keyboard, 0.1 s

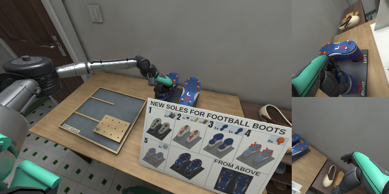R 462 3 208, 0 100 0, 34 0 94, 96, tips 15 -12 123, 21 106 124, 4 106 125, -13 107 122, -28 104 102. L 79 421 430, 0 100 0, -98 0 -22, 4, tips 23 -33 107, 18 -60 109, 7 -44 65, -10 -41 58, -22 -41 53. Base. Head 20 39. Camera 554, -3 71 71, 100 4 0

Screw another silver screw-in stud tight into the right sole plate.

L> e4 x4 thumb -1 0 0 index 0 1 -1 middle 0 -1 -1 little 0 -1 -2
